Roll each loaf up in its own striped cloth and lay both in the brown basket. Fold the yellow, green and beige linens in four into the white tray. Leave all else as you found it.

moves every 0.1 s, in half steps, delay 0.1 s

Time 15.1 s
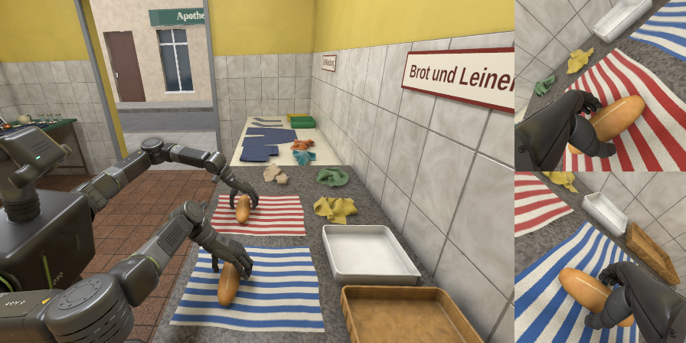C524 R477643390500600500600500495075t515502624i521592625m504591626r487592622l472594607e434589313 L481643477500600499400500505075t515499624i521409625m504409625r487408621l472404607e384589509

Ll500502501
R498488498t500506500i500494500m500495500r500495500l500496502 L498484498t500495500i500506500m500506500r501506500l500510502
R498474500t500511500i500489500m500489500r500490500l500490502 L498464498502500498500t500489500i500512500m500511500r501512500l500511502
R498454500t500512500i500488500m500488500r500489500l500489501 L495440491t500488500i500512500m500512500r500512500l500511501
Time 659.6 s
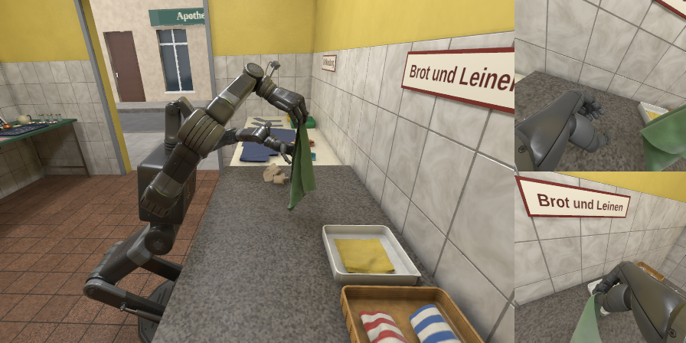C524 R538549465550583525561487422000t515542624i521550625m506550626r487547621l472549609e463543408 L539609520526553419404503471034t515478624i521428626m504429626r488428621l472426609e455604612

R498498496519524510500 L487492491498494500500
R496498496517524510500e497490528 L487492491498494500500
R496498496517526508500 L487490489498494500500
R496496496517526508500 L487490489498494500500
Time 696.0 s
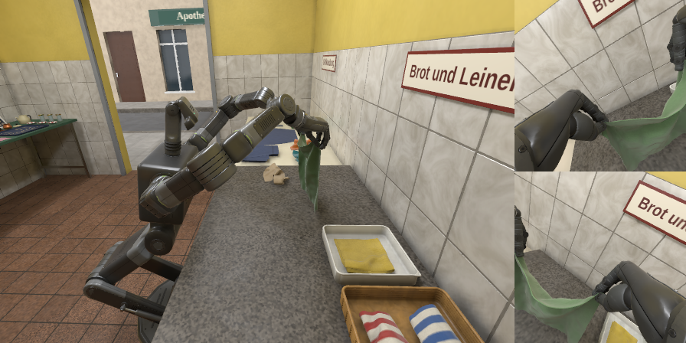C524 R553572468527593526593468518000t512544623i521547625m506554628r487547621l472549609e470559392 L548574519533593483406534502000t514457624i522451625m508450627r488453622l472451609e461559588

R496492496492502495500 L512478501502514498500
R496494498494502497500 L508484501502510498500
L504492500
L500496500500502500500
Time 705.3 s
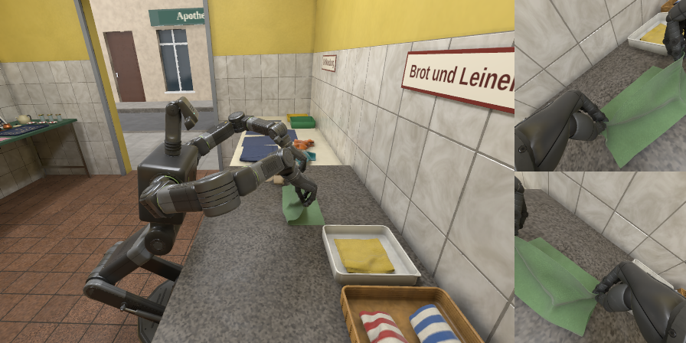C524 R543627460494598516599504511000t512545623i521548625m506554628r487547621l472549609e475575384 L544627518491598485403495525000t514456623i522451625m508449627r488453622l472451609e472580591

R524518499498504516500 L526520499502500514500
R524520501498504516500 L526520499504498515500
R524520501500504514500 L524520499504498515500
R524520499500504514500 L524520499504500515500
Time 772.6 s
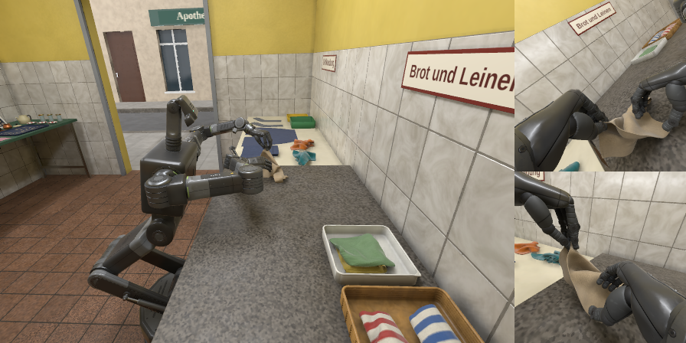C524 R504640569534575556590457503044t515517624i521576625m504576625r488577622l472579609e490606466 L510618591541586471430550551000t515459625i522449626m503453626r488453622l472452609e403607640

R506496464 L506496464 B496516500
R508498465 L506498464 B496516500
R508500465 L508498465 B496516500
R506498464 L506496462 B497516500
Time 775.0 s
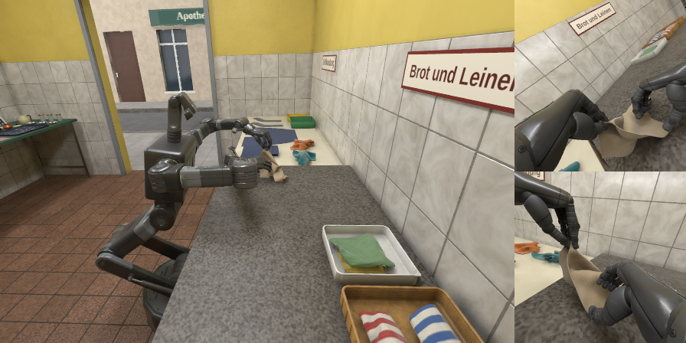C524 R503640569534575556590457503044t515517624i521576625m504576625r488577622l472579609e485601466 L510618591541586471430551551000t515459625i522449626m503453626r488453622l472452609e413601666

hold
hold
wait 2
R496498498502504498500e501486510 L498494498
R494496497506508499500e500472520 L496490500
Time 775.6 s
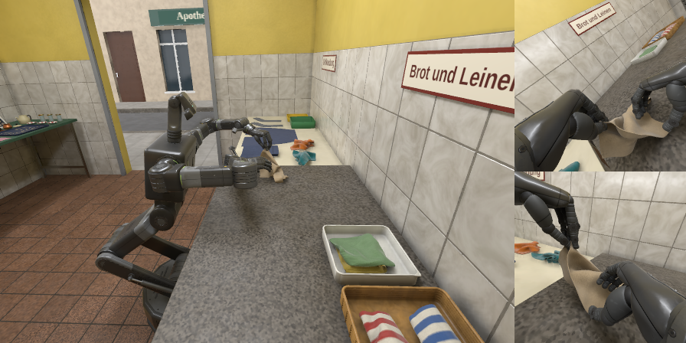C524 R503640569534575556590457503044t515517624i521576625m504576625r488577622l472579609e485600466 L510618591541586471430551551000t515459625i522449626m503453626r488453622l472452609e413601666

R494494499508514497500e498466532 L494484499
R494496499511518495500e497468542 L494482499
R492496501511518495500e497480546 L494482499
R492498501511518495500e499494542 L496484502
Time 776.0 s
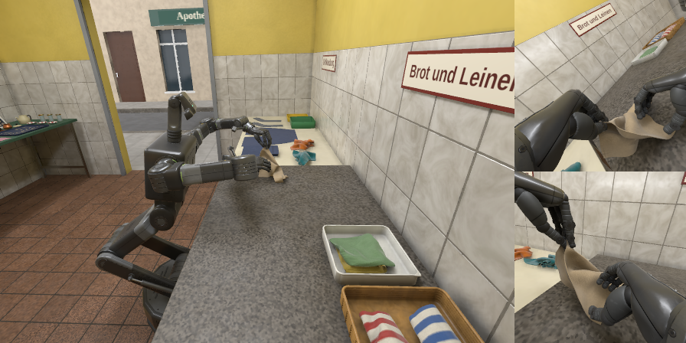C524 R502639569542570557589455490044t515517624i521576625m504576625r488577622l472579609e485594474 L509615591541586471430551551000t515459625i522449626m503453626r488453622l472452609e413601666

R492498501511518495500e500500540 L496482502
R492498501510518497500e500506538 L494482501
R492496501510520497500e497510542 L492480499
R490498503511520495500 L492482499502498502500
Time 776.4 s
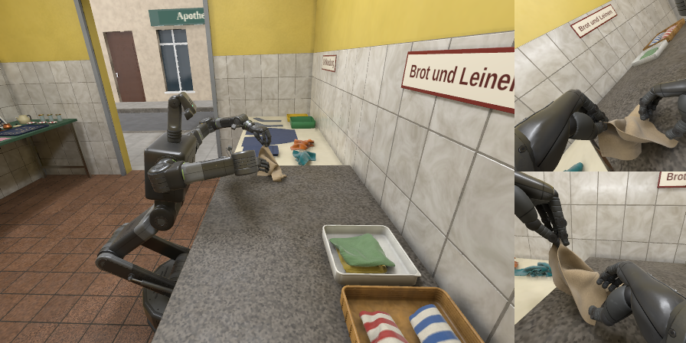C524 R501639569551565556585454475044t515517624i521576625m504576625r488577622l472579609e484595482 L508612592541586471430551551000t515459625i522449626m503453626r488453622l472452609e412601666

R489498505509520493500 L494482501
R489500505509520495500 L494484501500498500500
R489498507509520495500 L494482501
R489498507509518495500 L494482501500498500500
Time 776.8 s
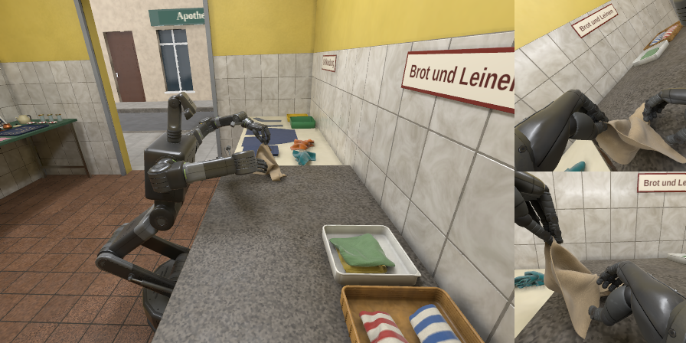C524 R500639571562559552578453460044t515517624i521576625m504576625r488577622l472579609e483599491 L507609593541587471429550550000t515459625i522449626m503453626r488453622l472452609e412600666

R491498507507518495500e491508541 L494484501500496500500
R491498507507516495500e487492545 L494486499
R493498505507512495500e485474541 L494488499
R494496503504508496500e484462536 L494488499
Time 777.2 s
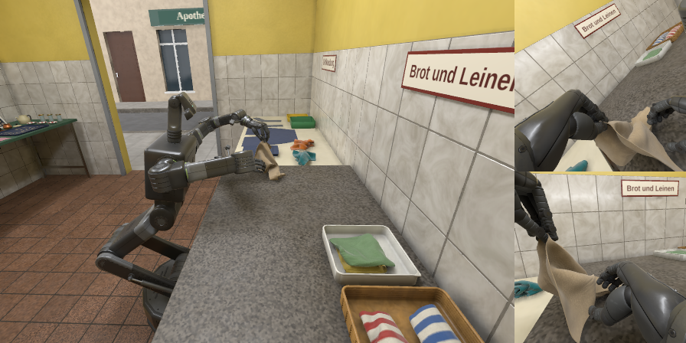C524 R499638572570554547571453448044t515517624i521576625m504576625r488577622l472579609e481598500 L506606593541587472428550549000t515459625i522449626m503453626r488453622l472452609e412600666

hold
R498498498500502500500
hold
R498498498
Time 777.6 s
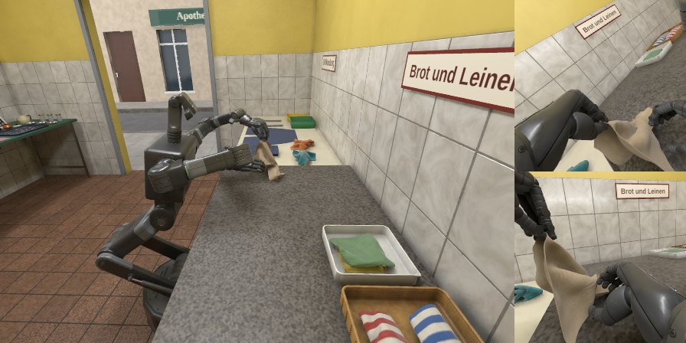C524 R498638573572552545569453445044t515517624i521576625m504576625r488577622l472579609e479595503 L506605593541587472428550549000t515459625i522449626m503453626r488453622l472452609e412600666

hold
hold
hold
hold
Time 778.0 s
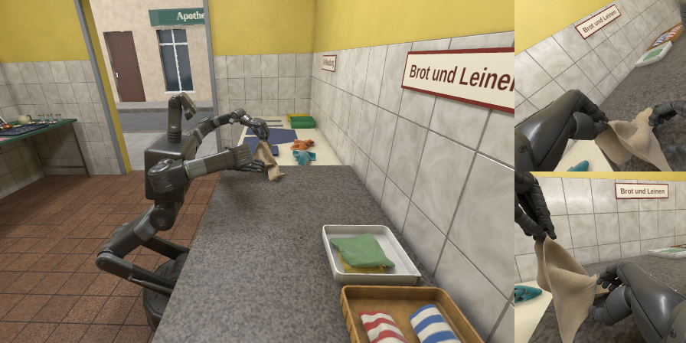C524 R498638573572552545569453445044t515517624i521576625m504576625r488577622l472579609e479595503 L506605593541587472428550549000t515459625i522449626m503453626r488453622l472452609e412600666

hold
hold
hold
hold
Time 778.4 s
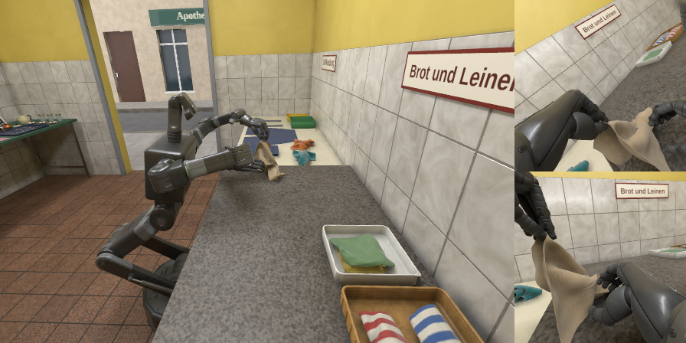C524 R498638573572553545569453445044t515517624i521576625m504576625r488577622l472579609e479595503 L506605593541587472428550549000t515459625i522449626m503453626r488453622l472452609e412600666

hold
hold
hold
hold
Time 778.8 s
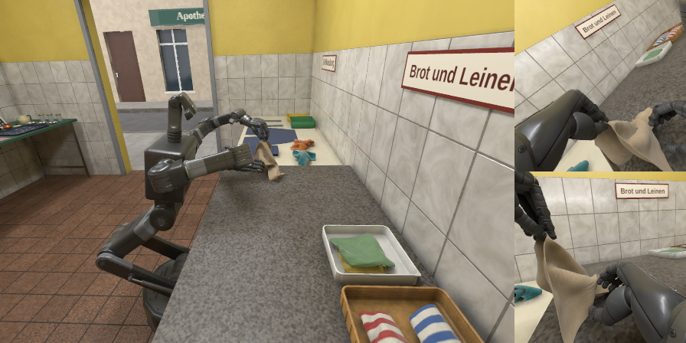C524 R498638573572553545569453445044t515517624i521576625m504576625r488577622l472579609e479595503 L506605593541587472428550549000t515459625i522449626m503453626r488453622l472452609e412600666

hold
hold
hold
R496496483502496500500e508504479 L495490489500494500500
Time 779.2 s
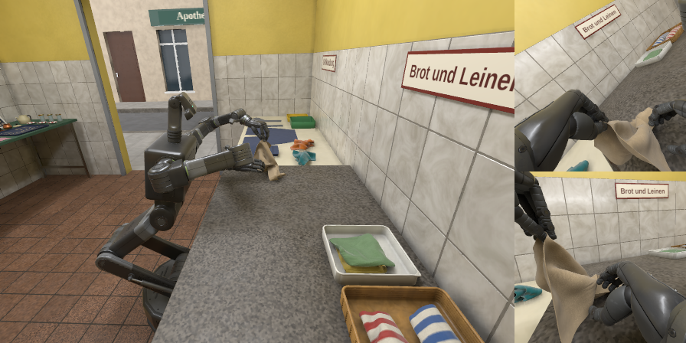C524 R498638573572553545569453445044t515517624i521576625m504576625r488577622l472579609e479595503 L506605593541587472428550549000t515459625i522449626m503453626r488453622l472452609e412600666

R494496467502490502500e515512457 L492482479500490500500
R491496451502484502500e522512432 L491476469502486500500
R490496443504480502500e516496427 L490476465502482500500
R486496446506480503500e507466440 L488482464500480500500
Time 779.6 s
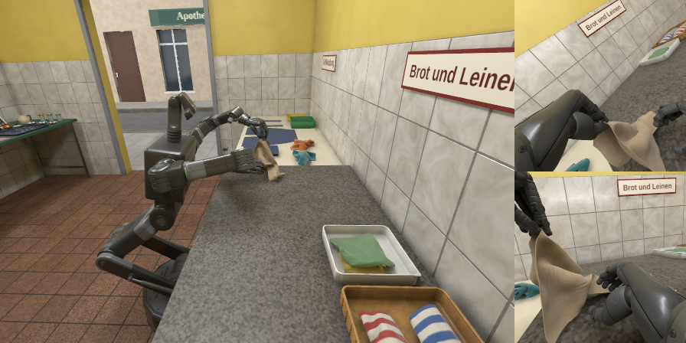C524 R497638564566553554575455452044t515517624i521576625m504576625r488577622l472579609e483596490 L505602588544587477424550541000t515459625i522449626m503453626r488453622l472452609e416597665

R483494454504478500500e497442453 L486490466500480500500m502510494
R480496462504478502500e490430467 L485494468500480500500
R480496466504480502500e482416482 L487494468500480498500
R477496469504480502500e470406503 L487496468500480500500
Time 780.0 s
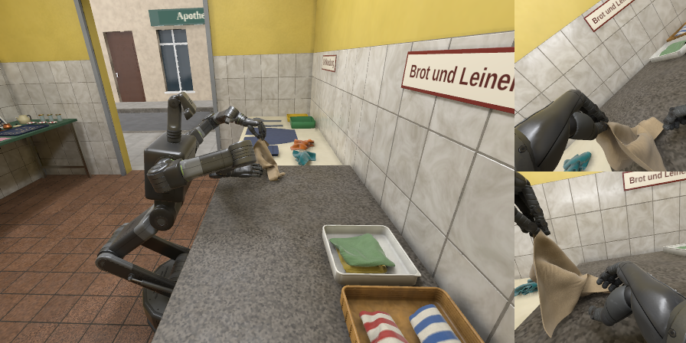C524 R493637556556552565583457463044t515517624i521576625m504576625r488577622l472579609e481582482 L502600582547587483419550530000t515458625i522449626m506453626r488453622l472452609e421593663

R475494473504478502500e451390529 L487496468500480500500
R472496481504480504500e433386557 L489498473502482500500
R476494483502484502500e419396578 L488494477500484500500
R483496488502488502500e425426576 L490496483500488500500
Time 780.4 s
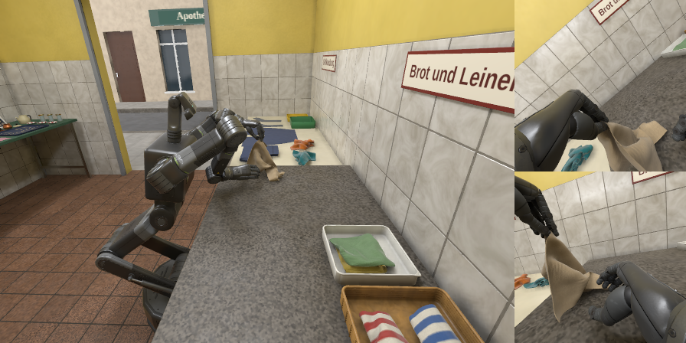C524 R487637552544551574588460475044t515517624i521576625m504577625r488577622l472579609e468559493 L500600577549587490415550518000t515458625i522449626m506453626r488453622l472452609e429587659

R489496491e441454560 L493498487500492500500
R494498495500498502500e466478533 L497498492
Re487492513 L499500494500498500500
hold
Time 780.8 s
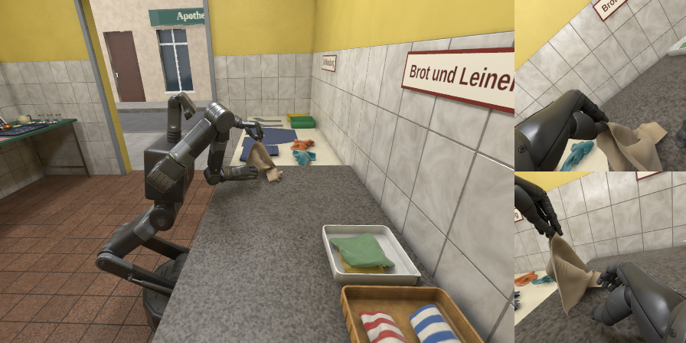C524 R486637551541551575589461478044t515517624i521576625m504577625r488577622l472579609e460553501 L500600575549587491415550515000t515458625i522449626m506453626r488453622l472452609e432585657

R498496498
hold
hold
hold
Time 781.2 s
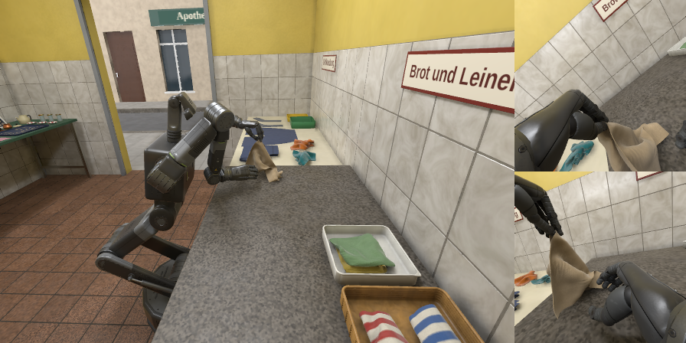C524 R486637551542551575589461477044t515517624i521576625m504577625r488577622l472579609e460553501 L500600575549587491415550515000t515458625i522449626m506453626r488453622l472452609e432585657

hold
hold
hold
hold
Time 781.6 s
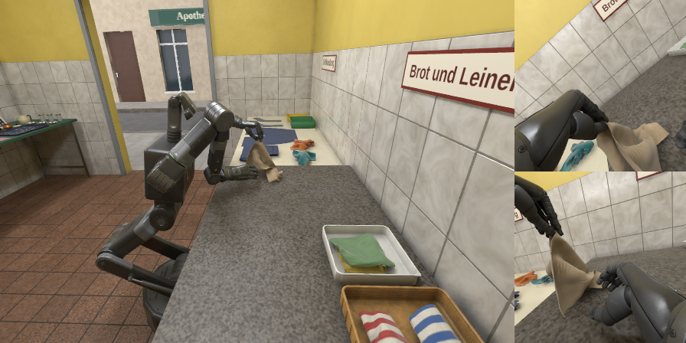C524 R486637551542551575589461477044t515517624i521576625m504577625r488577622l472579609e460553501 L500600575549587491415550515000t515458625i522449626m506453626r488453622l472452609e432585657

hold
hold
hold
hold
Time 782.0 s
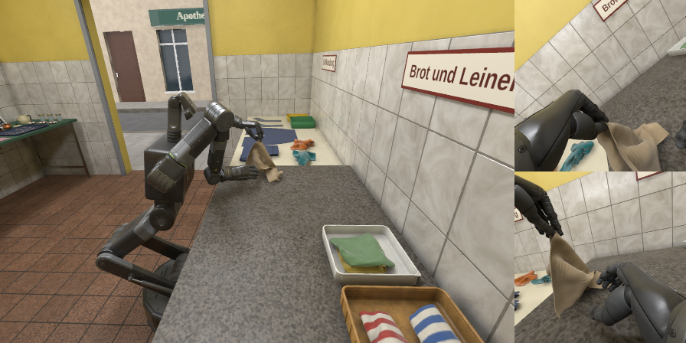C524 R486637551542551575589461477044t515517624i521576625m504577625r488577622l472579609e460553501 L500600575549587491415550515000t515458625i522449626m506453626r488453622l472452609e432585657

hold
hold
hold
hold
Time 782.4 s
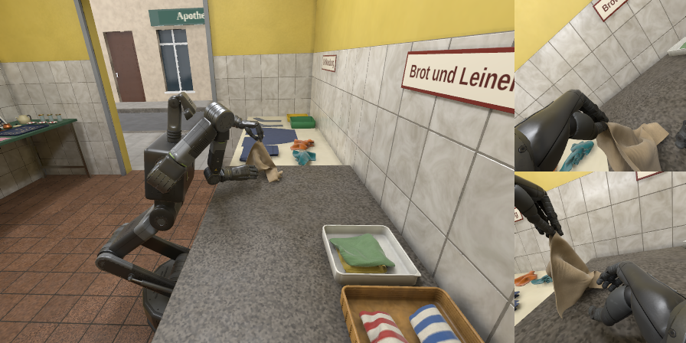C524 R486637551542551575589461477044t515517624i521576625m504577625r488577622l472579609e460553501 L500600575549587491415550515000t515458625i522449626m506453626r488453622l472452609e432585657

hold
hold
hold
hold
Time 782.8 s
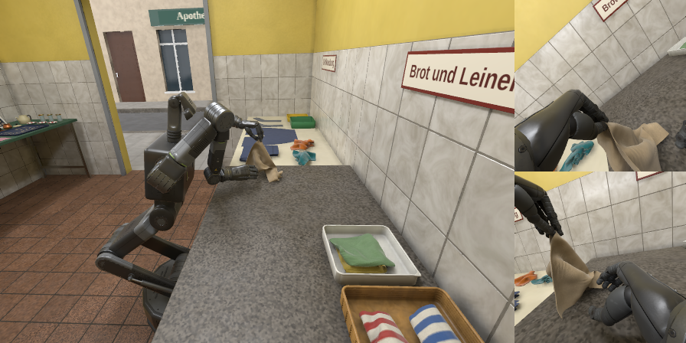C524 R486637551542551575589461477044t515517624i521576625m504577625r488577622l472579609e460553501 L500600575549587491415550515000t515458625i522449626m506453626r488453622l472452609e432585657

hold
hold
hold
R491500507e513508493
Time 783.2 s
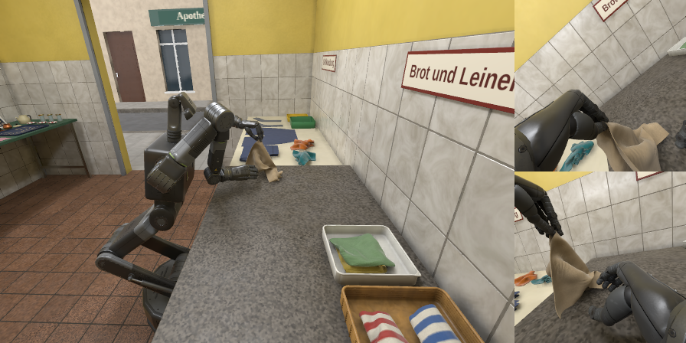C524 R486637551542551575589461477044t515517624i521576625m504577625r488577622l472579609e460553501 L500600575549587491415550515000t515458625i522449626m506453626r488453622l472452609e432585657

R484500518500498502500e522516484
R476500532499498506500e524518483
R472500539499496508500e521520488
R475500546499496508500e523524490
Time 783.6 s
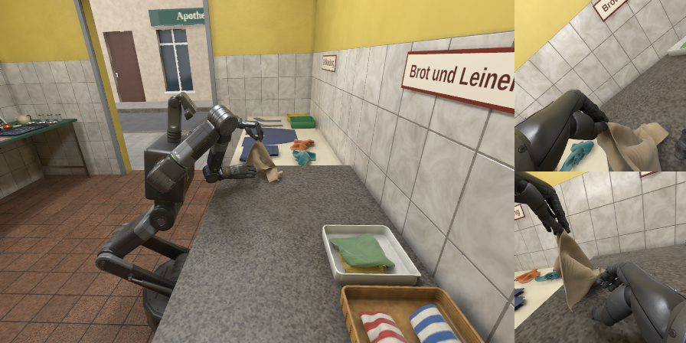C524 R482637557538553575591464479044t515517624i521576625m504577625r488577622l472579609e465557498 L500600575549587491415550515000t515458625i522449626m506453626r488453622l472452609e432585657

R481498546499498508500e523528494
R485498547500506502500e523538513
R487498543501512494500e521550532
R492502537501514490500e520556538
